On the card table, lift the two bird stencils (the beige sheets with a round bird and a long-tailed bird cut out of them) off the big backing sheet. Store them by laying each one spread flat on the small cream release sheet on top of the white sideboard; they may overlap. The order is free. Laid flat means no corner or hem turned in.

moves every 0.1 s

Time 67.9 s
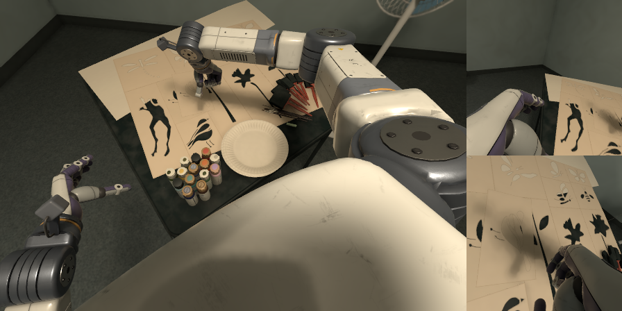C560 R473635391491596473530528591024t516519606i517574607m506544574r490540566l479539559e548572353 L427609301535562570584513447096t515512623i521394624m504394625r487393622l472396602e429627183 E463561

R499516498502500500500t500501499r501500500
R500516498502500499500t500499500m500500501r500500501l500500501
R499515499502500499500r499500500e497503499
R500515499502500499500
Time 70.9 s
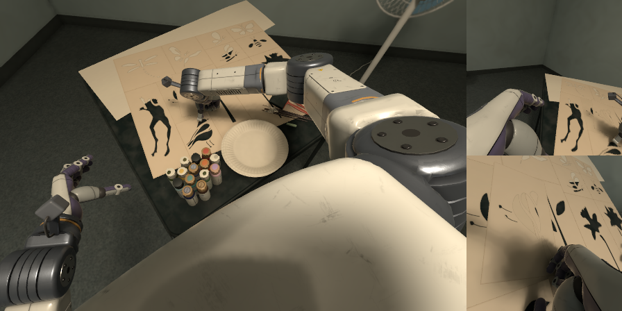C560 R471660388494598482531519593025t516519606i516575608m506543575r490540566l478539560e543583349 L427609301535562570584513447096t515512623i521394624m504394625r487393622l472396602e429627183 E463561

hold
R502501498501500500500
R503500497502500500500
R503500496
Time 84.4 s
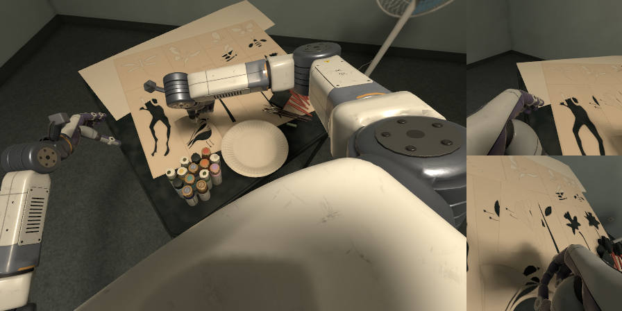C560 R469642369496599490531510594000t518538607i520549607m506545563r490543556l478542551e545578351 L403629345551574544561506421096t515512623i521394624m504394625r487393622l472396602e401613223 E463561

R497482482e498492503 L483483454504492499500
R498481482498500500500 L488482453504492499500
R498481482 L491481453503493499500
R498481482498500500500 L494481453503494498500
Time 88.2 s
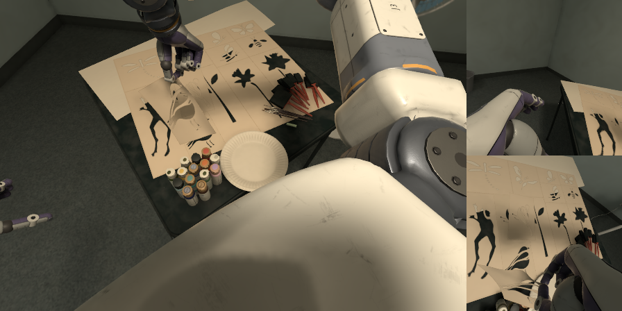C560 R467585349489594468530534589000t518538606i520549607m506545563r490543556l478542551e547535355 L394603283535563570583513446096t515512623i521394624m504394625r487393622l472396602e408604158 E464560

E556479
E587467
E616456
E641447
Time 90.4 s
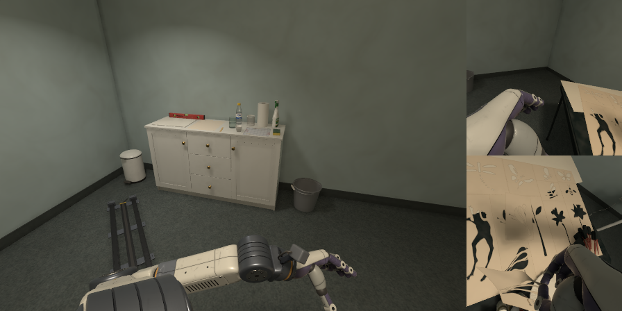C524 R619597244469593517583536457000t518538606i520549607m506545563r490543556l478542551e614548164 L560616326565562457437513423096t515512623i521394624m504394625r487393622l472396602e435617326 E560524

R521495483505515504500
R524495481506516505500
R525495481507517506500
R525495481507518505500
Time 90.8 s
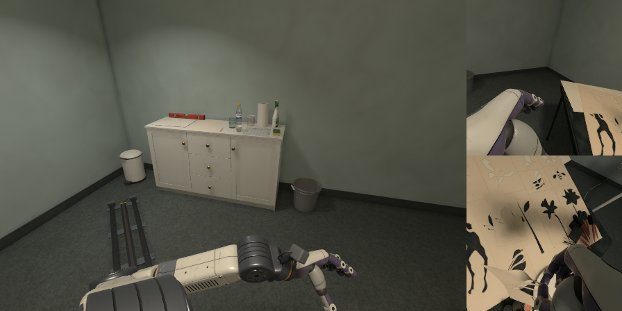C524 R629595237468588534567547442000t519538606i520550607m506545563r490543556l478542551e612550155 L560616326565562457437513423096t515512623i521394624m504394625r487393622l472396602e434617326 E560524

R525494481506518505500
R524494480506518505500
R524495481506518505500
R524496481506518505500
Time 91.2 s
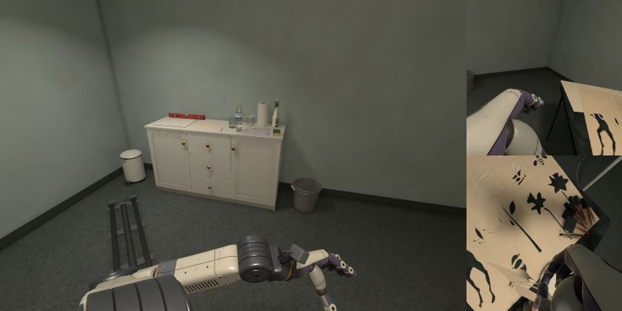C524 R638592231472583548549555433000t520539606i520550607m506545563r490543556l478542551e610552148 L560616326565563457437513423096t515512623i521394624m504394625r487393622l472396602e434617326 E560524

R524495480506518505500
R524495480506518505500
R524497480506517505500e495500489
R525498479506518504500e494500488
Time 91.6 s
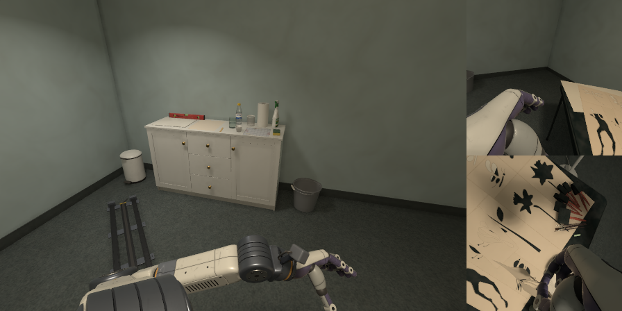C524 R648591223479577561527564428000t520539606i520550607m506545563r490543556l478542551e608553143 L560616326565562457437513423096t515512623i521394624m504394625r487393622l472396602e434617326 E560524

R527498476506518502500e493502486
R528499474506519500500e493504486
R529501472505519499500e493502487
R529503471505519499500
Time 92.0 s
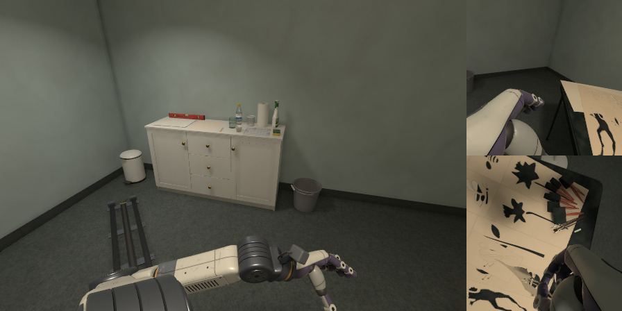C524 R660590213495571570507570429000t520539606i520550607m506545563r490543556l478542551e605554138 L560616326565563457437513423096t515512623i521394624m504394625r487393622l472396602e434617326 E560524

R530502471505519498500
R530503471505519498500
R529504471505519498500
R529504471505519499500
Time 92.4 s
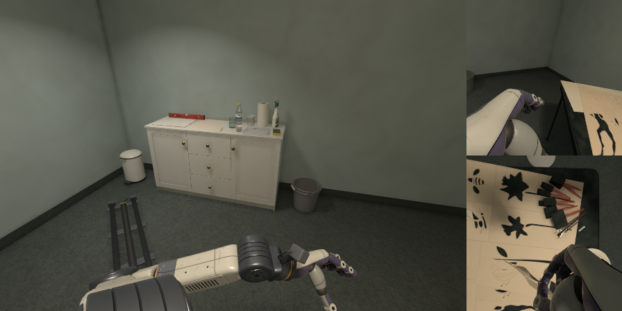C524 R674591200519565574489576436000t520539606i520550607m506545563r490543556l478542551e603555134 L560616326565563457437513423096t515512623i521394624m504394625r487393622l472396602e434617326 E560524

R529503472505519499500
R529503473505519498500
R529503472505519498500
R529503472505519498500e499499499
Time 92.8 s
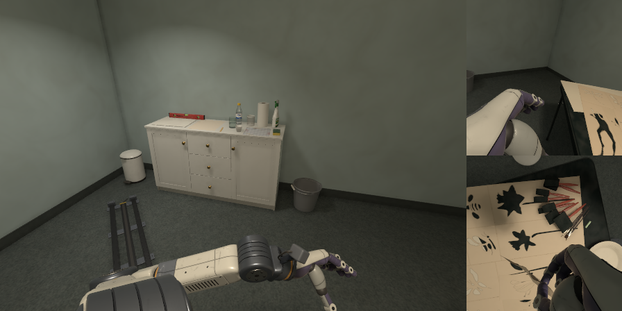C524 R687592188539559571475581447000t520539606i520550608m506545563r490543556l478542551e602557132 L560616326565563457437513423096t515512623i521394624m504394625r487393622l472396602e434617326 E560524

R530503472505519498500
R528503475505518498500
R525503478504516499500
R519502483503513499500
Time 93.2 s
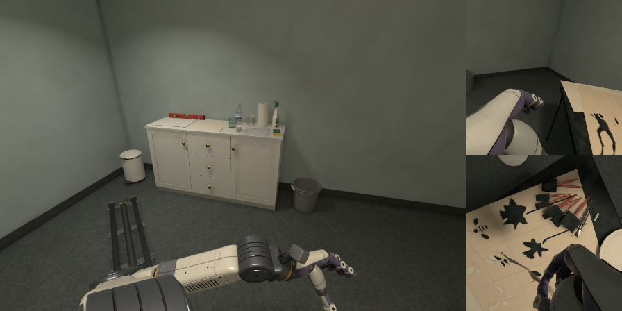C524 R699593178556554563465584459000t520539606i520550608m506545563r490543556l478542551e603557134 L560616326565563457437513423096t515512623i521394624m504394625r487393622l472396602e434617326 E560524

R513501488502509499500
R506501493
R502500498500502500500
hold
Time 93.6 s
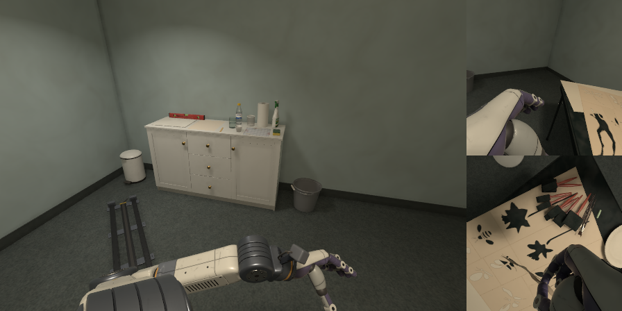C524 R701593176560553560463585462000t520539606i520550608m506545563r490543556l478542551e604557135 L560616326565563457437513423096t515512623i521394624m504394625r487393622l472396602e434617326 E560524

hold
R500500500
hold
hold
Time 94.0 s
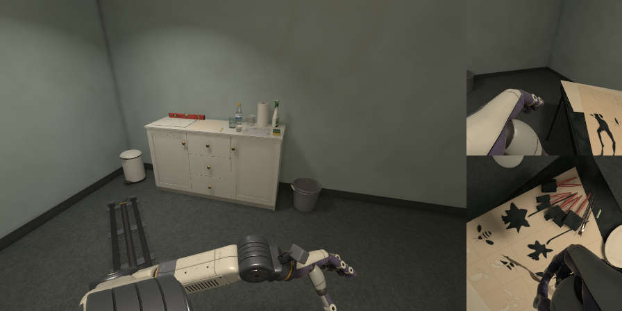C524 R701593176560553560462585462000t520539606i520550608m506545563r490543556l478542551e604557135 L560616326565563457437513423096t515512623i521394624m504394625r487393622l472396602e434617326 E560524

hold
hold
B500502500
B500506501
B500511502
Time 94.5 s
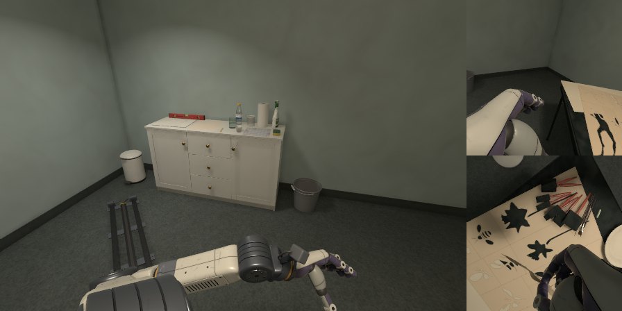C524 R701594176560553560462585463000t520539606i520550608m506545563r490543556l478542551e603557135 L560616326565563457437513423096t515512623i521394624m504394625r487393622l472396602e434617326 E560524

B500516503
B500521503
B500526504
B501530505
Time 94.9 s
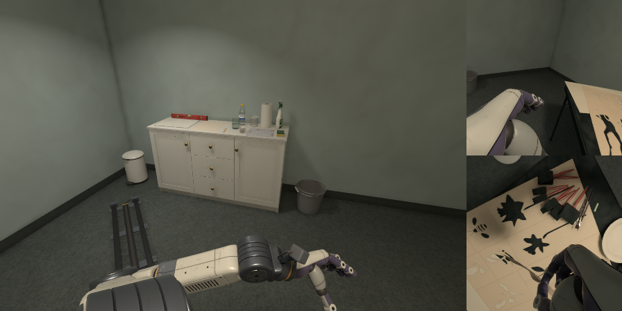C524 R701594176560553560462585463000t520539606i520550608m506545563r490543556l478542551e604557135 L560616326565563457437513423096t515512623i521394624m504394625r487393622l472396602e434617326 E560524

B501535506
B500539506
B500544506
B502548507
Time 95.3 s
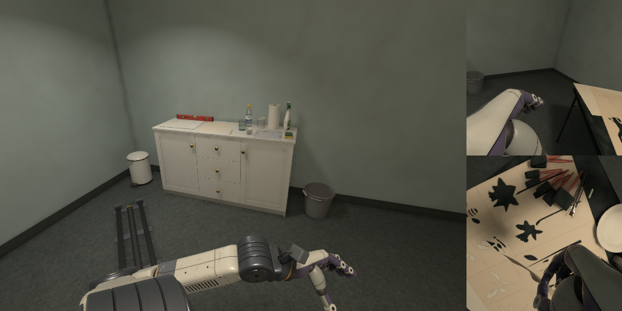C524 R701594176560553560462585463000t520539606i520550608m506545563r490543556l478542551e604557135 L560616326565563457437513423096t515512623i521394624m504394625r487393622l472396602e434617326 E560524

B502551508
B502555509
B502559510
B503562510
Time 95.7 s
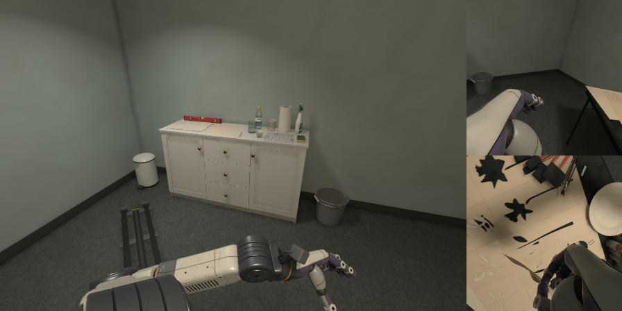C524 R701594176560553560462585463000t520539606i520550608m506545563r490543556l478542551e603557135 L560616326565563457437513423096t515512623i521394624m504394625r487393622l472396602e434617326 E560524

B504565510
B504568510
B505570511
B506573512
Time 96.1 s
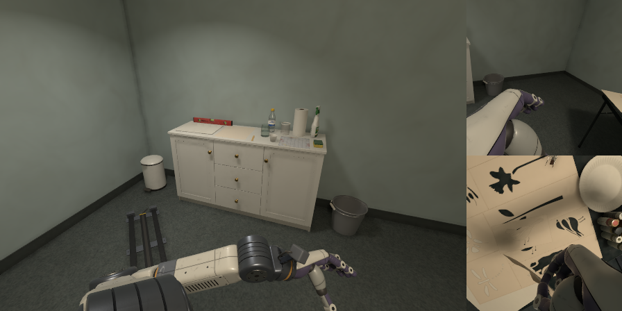C524 R701594176560553560462585463000t520539606i520550608m506545563r490543556l478542551e604557135 L560616326565563457437513423096t515512623i521394624m504394625r487393622l472396602e434617326 E560524

B506574512
B507577512
B508577512
B509579512
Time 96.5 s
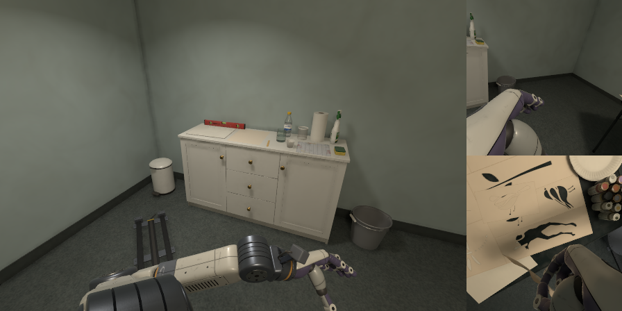C524 R701593176560553560463585463000t520539606i520550608m506545563r490543556l478542551e602557139 L560616326565563457437513423096t515512623i521394624m504394625r487393622l472396602e432617330 E560524

B510579513
B510579513
B510580513
B512579512
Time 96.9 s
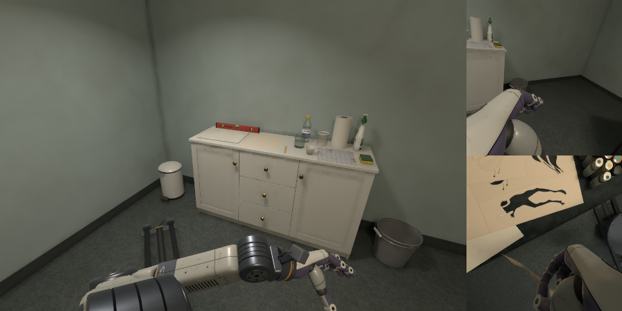C524 R701593176560553560462585462000t520539606i520550608m506545563r490543556l478542551e604557135 L560616326565563457437513423096t515512623i521394624m504394625r487393622l472396602e434617326 E560524

B513579512
B513578512
B513576512
B514574512
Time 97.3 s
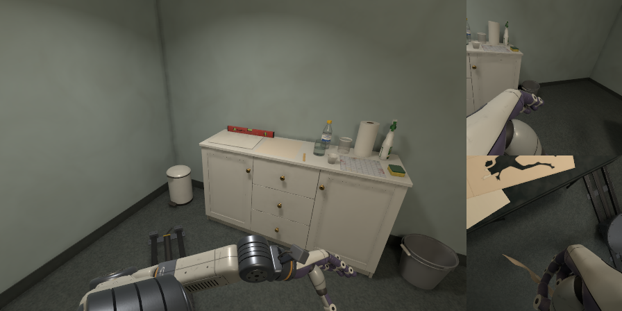C524 R701593175560553560462585462000t520539606i520550608m506545563r490543556l478542551e604557135 L560616325565562457437513423096t515512623i521394624m504394625r487393622l472396602e434617325 E560524

B514573512
B514570512
B514569511
B514566510
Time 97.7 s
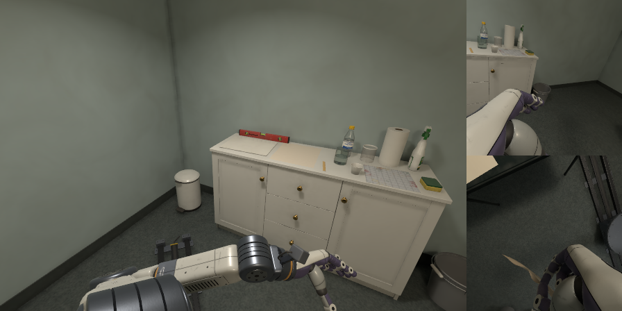C524 R701593176560553560462585462000t520539606i520550608m506545563r490543556l478542551e604557135 L560616326565563457437513423096t515512623i521394624m504394625r487393622l472396602e434617326 E560524

B515562510
B514559510
B513556509
B513552508
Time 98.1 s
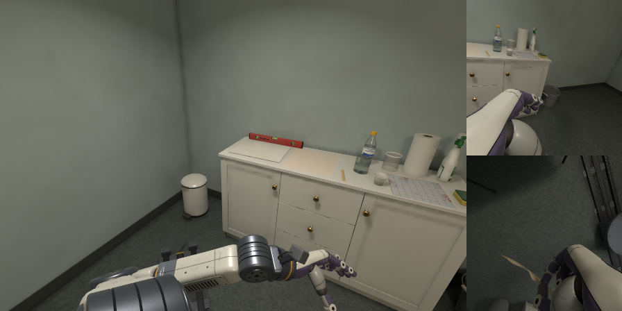C524 R701594176560553560462585462000t520539606i520550608m506545563r490543556l478542551e603557135 L560616326565563457437513423096t515512623i521394624m504394625r487393622l472396602e434617326 E560524

B513549508
B512545508
B511540507
B510536506
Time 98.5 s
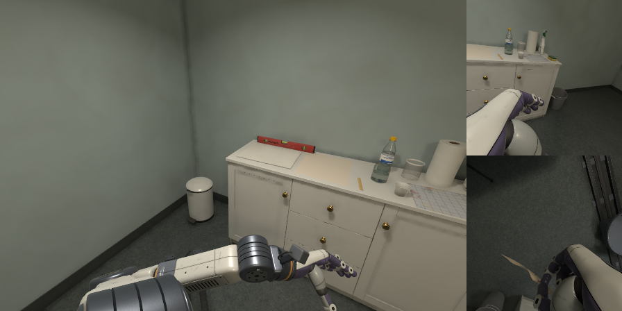C524 R701593175560553560462585462000t520539606i520550608m506545563r490543556l478542551e604557135 L560616326565562457437513423096t515512623i521394624m504394625r487393622l472396602e434617325 E560524

B509532505
B508528504
B506523504
B505518503
